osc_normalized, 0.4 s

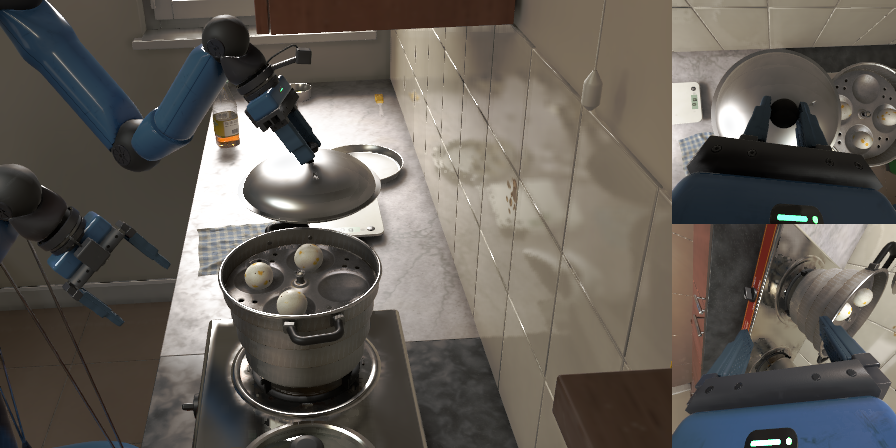R 515 -182 279, 54 29 -79, 42 72 55, 94. L 672 139 375, 56 6 -83, 11 -99 0, 37. Base. Camera 1089 -996 928, -27 82 -50, 96 29 -3

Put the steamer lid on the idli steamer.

[0.000, 0.000, 0.000, 0.000, 0.000, 0.000, -1.00, 0.074, -0.560, 0.023, -0.006, 0.007, -0.194, 1.00, 0.000, 0.000, 0.000]
